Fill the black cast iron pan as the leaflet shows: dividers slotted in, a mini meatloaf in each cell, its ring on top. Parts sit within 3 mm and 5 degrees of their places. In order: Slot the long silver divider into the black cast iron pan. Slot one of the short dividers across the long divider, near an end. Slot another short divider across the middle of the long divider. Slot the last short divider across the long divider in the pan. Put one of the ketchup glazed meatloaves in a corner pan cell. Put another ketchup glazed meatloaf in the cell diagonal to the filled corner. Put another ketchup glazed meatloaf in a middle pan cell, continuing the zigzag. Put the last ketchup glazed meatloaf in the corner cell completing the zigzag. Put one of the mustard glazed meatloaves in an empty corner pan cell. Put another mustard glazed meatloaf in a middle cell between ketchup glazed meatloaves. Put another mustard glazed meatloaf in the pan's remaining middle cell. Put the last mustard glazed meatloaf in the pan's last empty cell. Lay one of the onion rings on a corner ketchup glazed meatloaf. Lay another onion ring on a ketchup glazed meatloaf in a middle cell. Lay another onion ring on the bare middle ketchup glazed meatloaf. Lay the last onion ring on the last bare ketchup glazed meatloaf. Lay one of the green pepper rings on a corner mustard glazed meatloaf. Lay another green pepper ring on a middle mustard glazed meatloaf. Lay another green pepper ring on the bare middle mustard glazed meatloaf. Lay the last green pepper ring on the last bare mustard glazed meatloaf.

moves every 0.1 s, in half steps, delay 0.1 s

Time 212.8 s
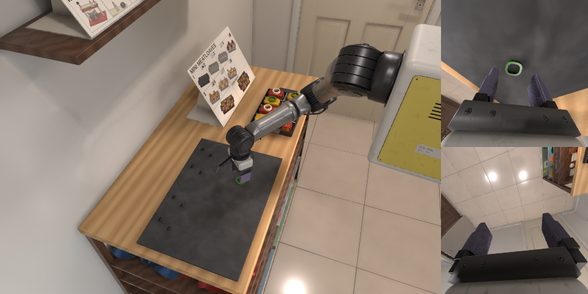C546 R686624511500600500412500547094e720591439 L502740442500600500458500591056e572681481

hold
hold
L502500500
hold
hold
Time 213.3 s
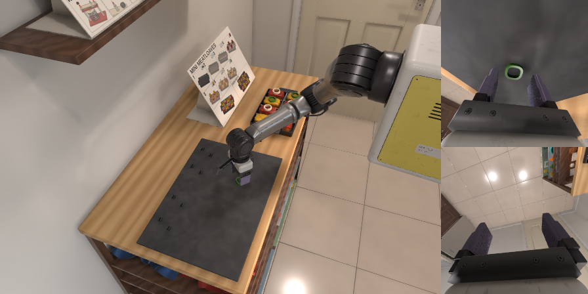C546 R686624512500600500412500547094e720591439 L502742442500600500457500591056e572682480

hold
L500514500500504500494
L500528498500506500500
L501530496
L499524498
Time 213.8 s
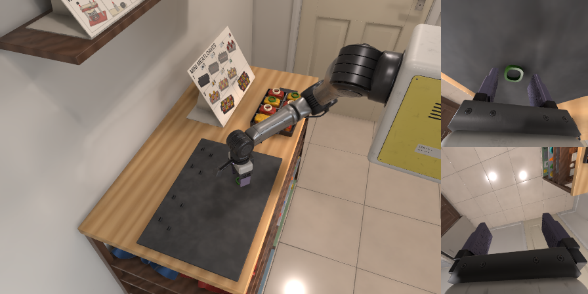C546 R686624512500600500412500547094e720591439 L502745442500600500460500591056e572683479

L498514500
hold
hold
L500500500500500500482
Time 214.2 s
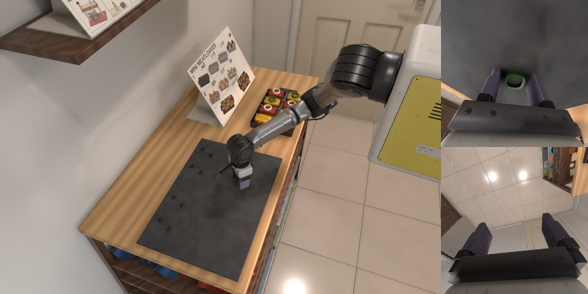C546 R686624512500600500412500547094e720591439 L502749441500600500460500592050e572684478

hold
hold
hold
hold
L500498500500500500493
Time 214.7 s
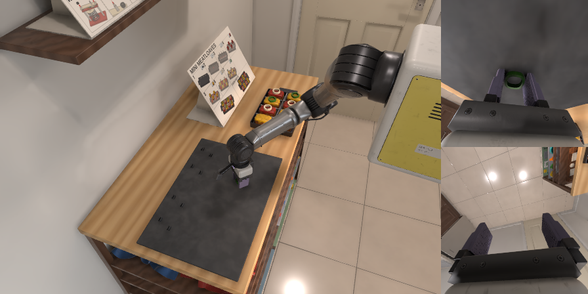C546 R686624512500600500412500547094e720591439 L502749441500600500460500592037e572684478

L500498500500500500504
hold
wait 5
L500484502
L501466504
